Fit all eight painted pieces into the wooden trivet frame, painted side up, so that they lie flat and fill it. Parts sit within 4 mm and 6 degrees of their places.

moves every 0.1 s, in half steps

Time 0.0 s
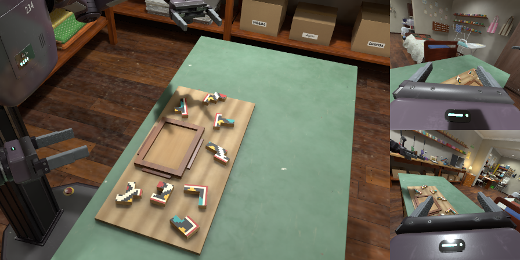C544 R444635377586507551549461422110e347678382 L509640504546507411412489454110e404656565

R498500498 L498498498
B498504498
B492516492
B484530484
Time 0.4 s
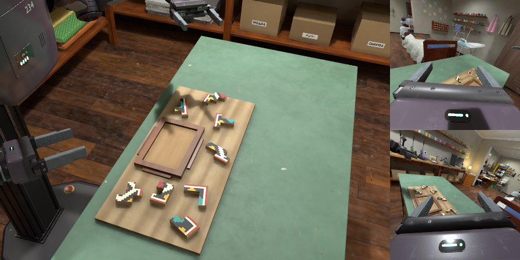C544 R442636379587507550548462421110e346678385 L509639504544508411411489455110e404656567

B479540479
B477544477
B478543478
L502500496 B482534482
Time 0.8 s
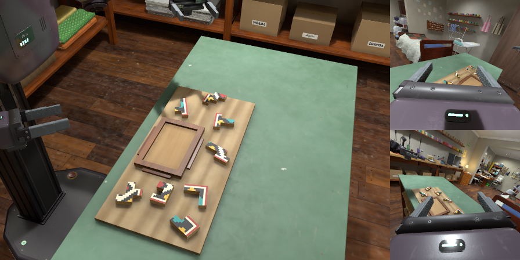C544 R431635398590507544543461419110e336678407 L506640518538507408408488461110e407656585

B490520489
hold
hold
R499502492
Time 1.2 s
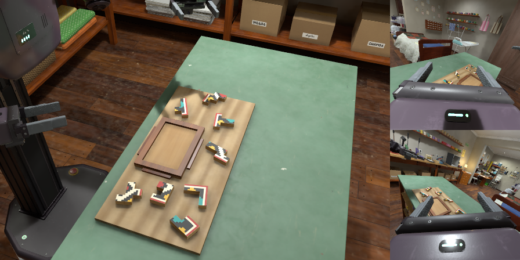C544 R430636398590507542542462418110e334678413 L506639517537508407408489463110e408656589

hold
hold
hold
hold
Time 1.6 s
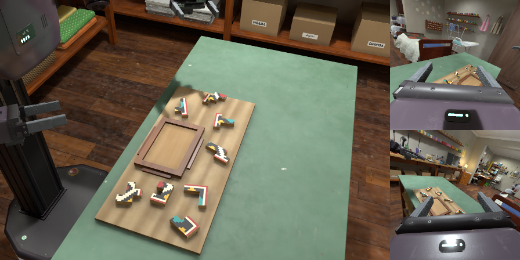C544 R430635399590507543542461418110e334678413 L506640519537507407408488462110e408656589

hold
hold
hold
R524512484500504502500e487490480 L495518482514502502500
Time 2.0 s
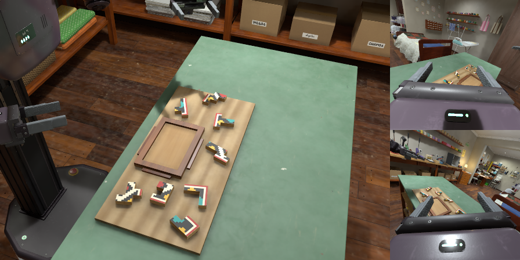C544 R431635399590507542542461418110e334678413 L506640518537509407408489462110e408656589

R553526466501508506500e473478454 L493540465529502506500
R579540450501512510500e502486445 L492556449542504510500
R593550446502518514500e536500454 L489566439550504513500
R590554464503528522500e541508476 L489568441552504510500
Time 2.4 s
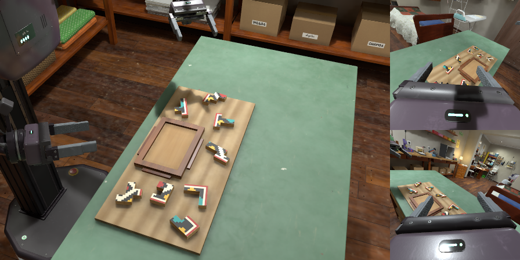C544 R449645389593515532536466413110e335676403 L505654506532541415407494463110e415647594

R577552490506538529500e536510495 L490564449548504509500
R561546515509546535500e533512507 L490550463540504508500
R545542532512550537500e538512510 L490536475529502506500
R531538544516550536500e550514509 L492522485519502503500
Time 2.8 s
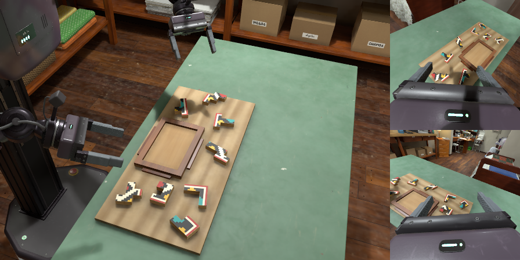C544 R462656393592539503512480403110e342678403 L503664499527564428407499464110e428634595

R522536551521550535500e570516508 L495512491510502502500
R518536554523550533500e598520530
R516534552523550531500e617524580 L498500498502500500500
R511524545518540524500e594516589
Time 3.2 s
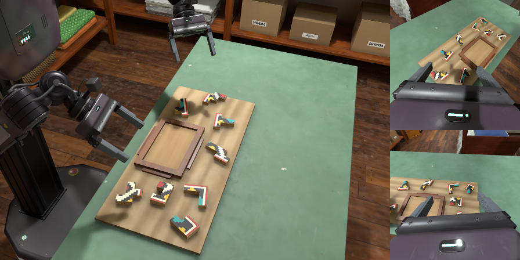C544 R467663405577560480478496402110e361683412 L504665498527567431407500464110e430634594

R507516533515526516500 L496498499
R500512516510516511500
R497506505505510505500
hold
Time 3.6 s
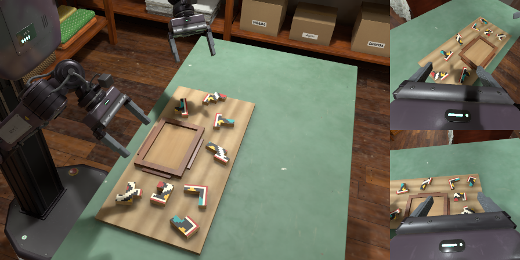C544 R468665408570567475467500405110e369683421 L503665498527567431407500464110e430635594

R500502498
R500500500
hold
hold
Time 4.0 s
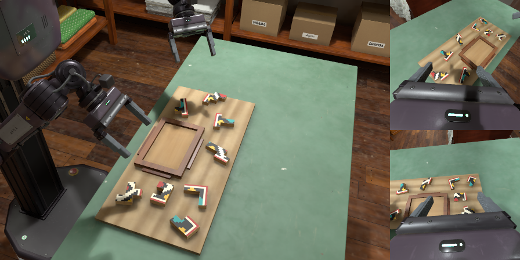C544 R468665409570567476467500405110e369683420 L503665498526567430407500464110e430635594

hold
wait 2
R496498499
L494496499
R495498497
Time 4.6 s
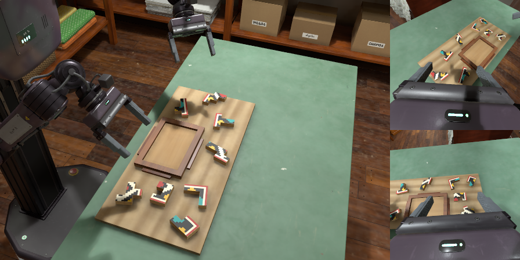C544 R468665408570567476467500405110e369683420 L503665498527567430407500464110e430634594

hold
hold
R516508512502504500460 L506518501502488500460
R536522525502506498460 L517538504504474501460
